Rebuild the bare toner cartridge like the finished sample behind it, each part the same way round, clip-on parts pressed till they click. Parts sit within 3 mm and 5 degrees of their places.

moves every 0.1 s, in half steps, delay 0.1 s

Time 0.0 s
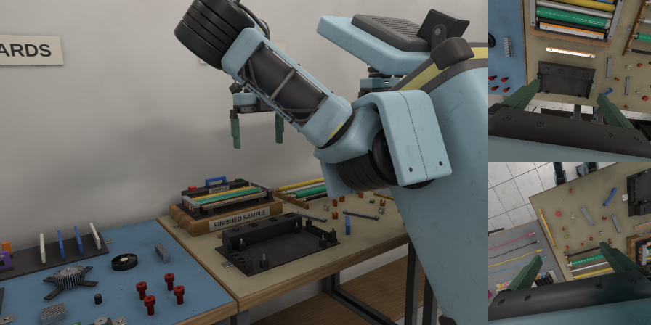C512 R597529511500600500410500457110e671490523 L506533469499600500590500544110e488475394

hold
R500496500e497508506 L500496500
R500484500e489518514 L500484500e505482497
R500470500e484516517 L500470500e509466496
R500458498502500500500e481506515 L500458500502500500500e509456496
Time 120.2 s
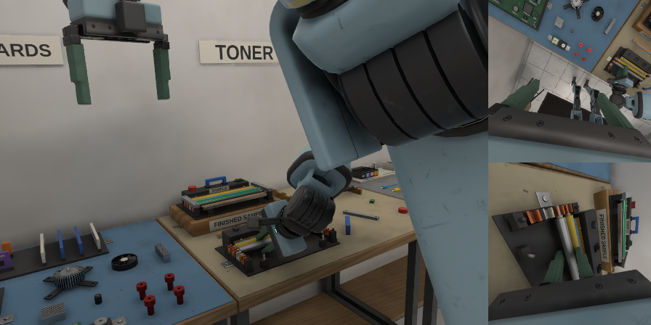C512 R505590444460563567468422554024e558515465 L457500378499600500569500573110e473438302

R509486487
R516470489
R528454505
R538450536496500497500
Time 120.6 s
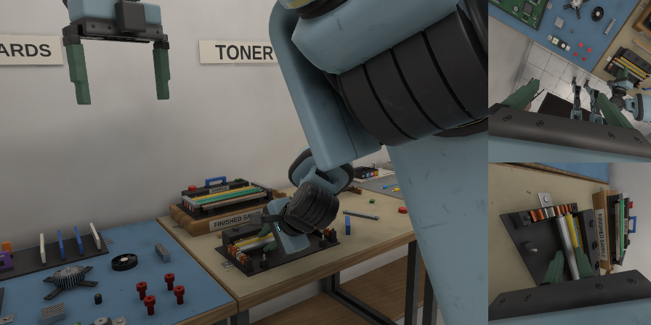C512 R507587442460563567468422554024e558514466 L457500378499600500569500573110e473438302

R547458572493500495500
R553470596489500494500
R553478606487500493500e604442573
R551484607487500491500e610444562
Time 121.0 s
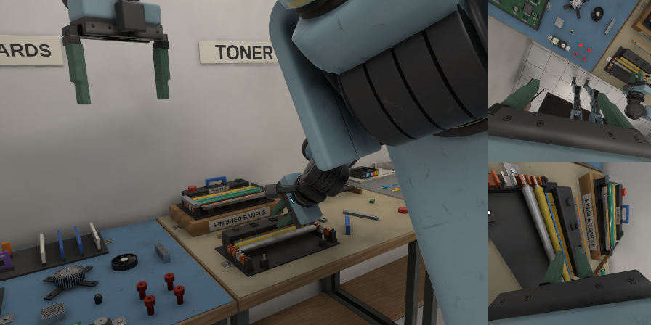C512 R517578456462567563465426558024e572504479 L457500378500600500569500573110e473438302

R549490605485500491500e615454550
R549496605484500489500e615462538
R549498609484500489500e613466528
R547498609485500491500e609488517
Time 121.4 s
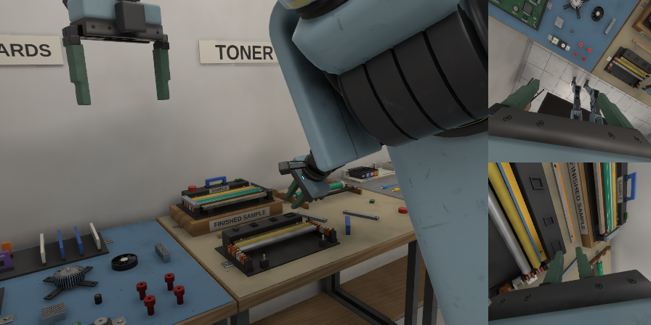C512 R528575479467577555460436566024e597493491 L457500378500600500569500573110e473438302

R549502607483500491500e602502509
R547504609483500491500e589502503
R545508608486500489500e571510499
R545510608488500490500e551508498
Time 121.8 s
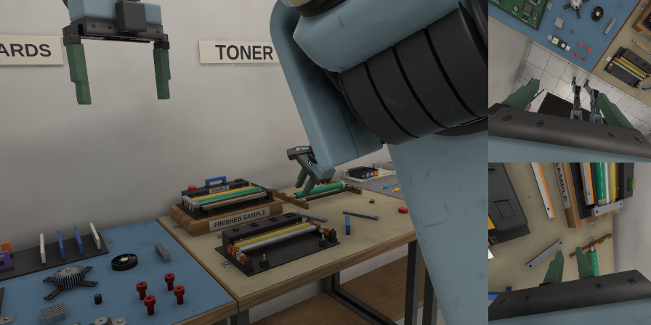C512 R539576503473585545457448573024e619492493 L457500378500600500569500573110e473437302

R545516606487500491500e531504498
R538518601489500494500e515502499
R534524590491500494500e500506500
R525526570495498495500
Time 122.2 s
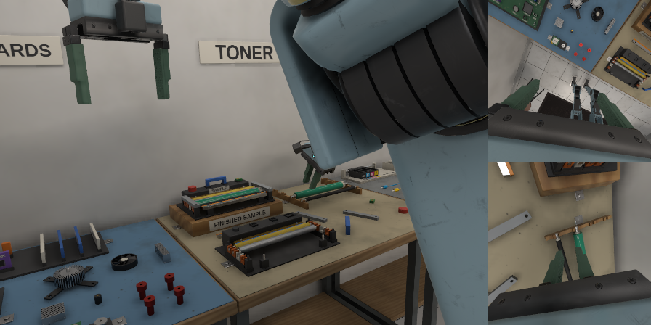C512 R548579526479591537454458578024e627493492 L457500378499600500569500573110e473437302

R515526552498498498500
R506526532
R503520515
R499512504500500500500
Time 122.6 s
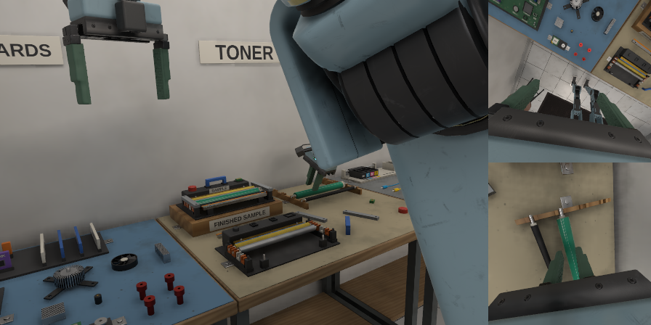C512 R553585539480592534453461579024e625496493 L457500378499600500569500573110e473437302

hold
hold
hold
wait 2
R500502502500500500514
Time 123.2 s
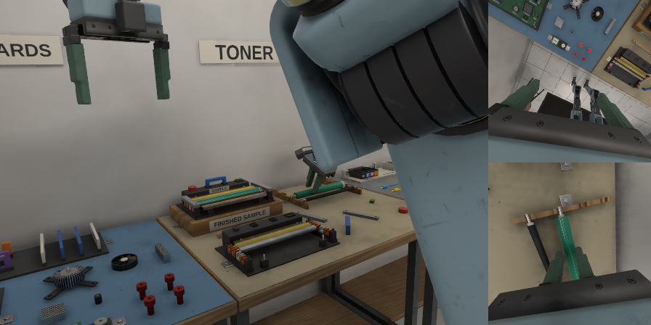C512 R553586539480592534453461579024e624497493 L457500378499600500569500573110e473437302

R499506504
R497514506
R497518507
R497518507
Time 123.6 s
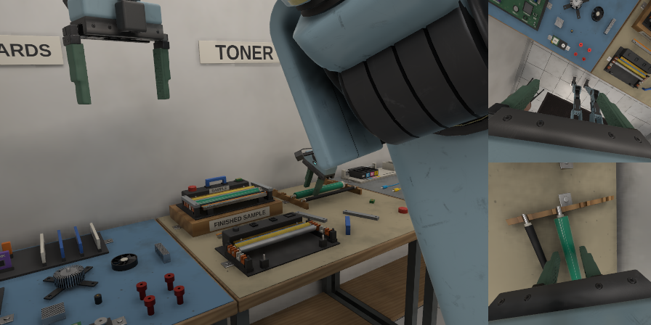C512 R552588540480592534453461579038e623498493 L457500378499600500569500573110e473437302

R497514506
hold
hold
R500500500
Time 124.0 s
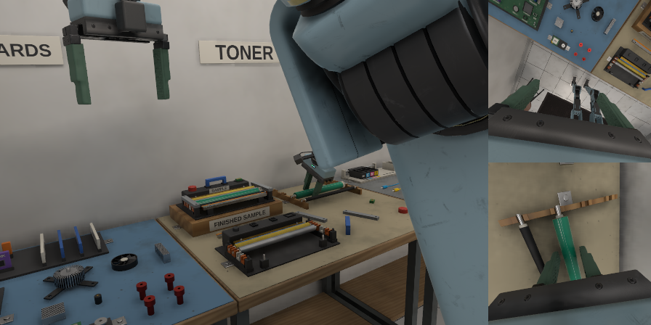C512 R552590541480592534452461579038e621499493 L457500378499600500569500573110e473437302

hold
R500500500500500500495
hold
R500500500500500500495
R500500500500500500495
hold
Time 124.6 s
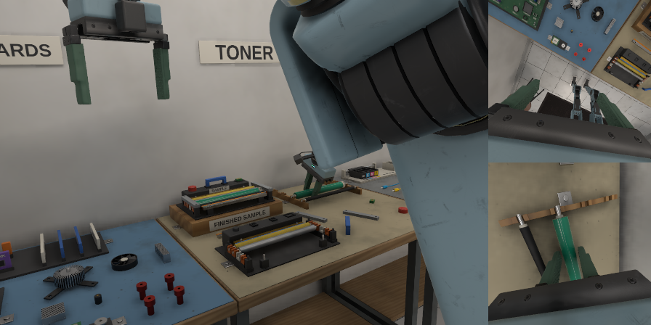C512 R552590541480592534452461579032e621499493 L457500378499600500569500573110e473437302

R500500500500500500495
hold
R500500500500500500495
hold
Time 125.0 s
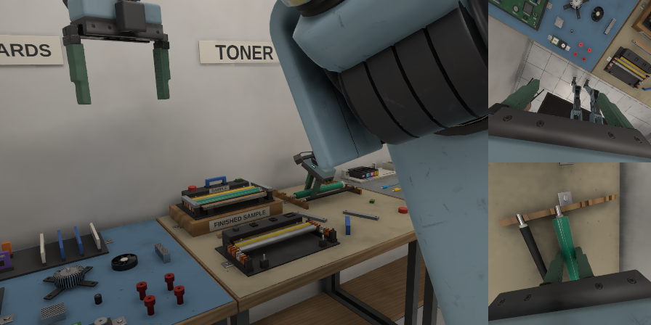C512 R552590541480592534452461579023e621499493 L457500378499600500569500573110e473437302

R500500500500500500495
R500500500500500500504
R500494500
R500486500
R500480500
R500478500
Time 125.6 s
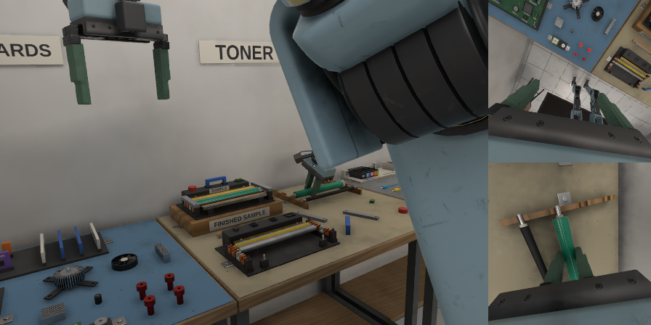C512 R552589541480592534453461579023e622499493 L457500378499600500569500573110e473437302

R500482500
R500490500
hold
hold
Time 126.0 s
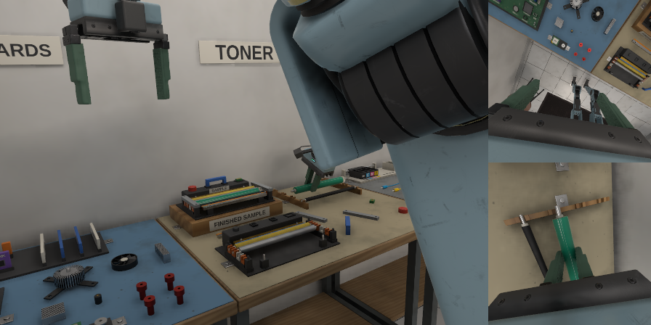C512 R552586541480592534453461579023e623497493 L457500378499600500569500573110e473437302

hold
R500486500
R497472493
R488466469
R476468443502500500500e502478500
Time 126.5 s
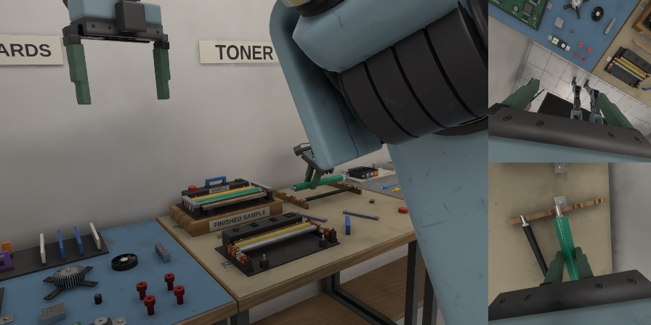C512 R551583540480592534453461579023e624496493 L457500378499600500569500573110e473437302

R465474418506500503500e500480500
R458480400507500503500e490486500
R457484394509500504500e475492501
R455488394509500506500e467496502
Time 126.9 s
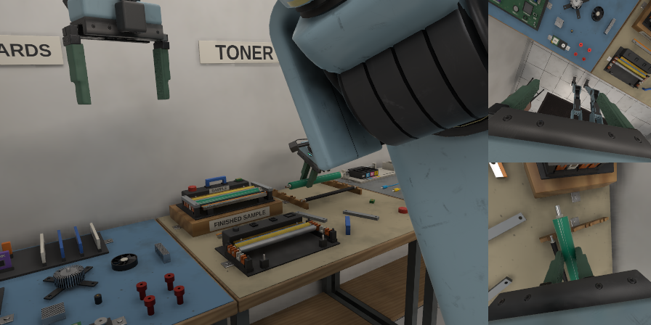C512 R544577523479590537453457577023e624492493 L457500378499600500569500573110e473437302

R455494394509500506500e457504502
R453494393511500508500e443506499
R453498391511500508500e428510494
R453498391511500506500
